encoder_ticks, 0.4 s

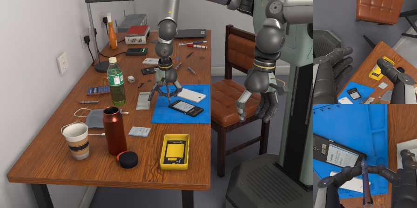R joints 113 31 -129 104 -65 15 -163, 511 -217 59, -6 -7 -100, 78 -63 0, 5, tips 0 -13 129, 23 81 144, 0 10 131, -23 81 144. L joints 139 55 -126 125 -76 15 -26, 472 292 216, 18 0 -98, 98 -2 18, 52, tips 0 36 145, 23 -34 146, 0 -34 146, -23 -34 146. Torso joints 629. Base. Camera 1056 971 770, -33 -80 -49, -90 42 -8
3337,2401,579,3230,1311,2214,198,5,0,-13,129,23,81,144,0,10,131,-23,81,144,3632,2677,612,3474,1188,2219,1756,52,0,36,145,23,-34,146,0,-34,146,-23,-34,146,629,0,0,2048

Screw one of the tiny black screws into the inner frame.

3288,2451,652,3213,1266,2216,646,0,0,8,112,23,82,144,0,-23,100,-23,82,144,3632,2676,613,3473,1188,2219,1755,52,0,36,145,23,-34,146,0,-34,147,-23,-34,147,629,0,0,2048
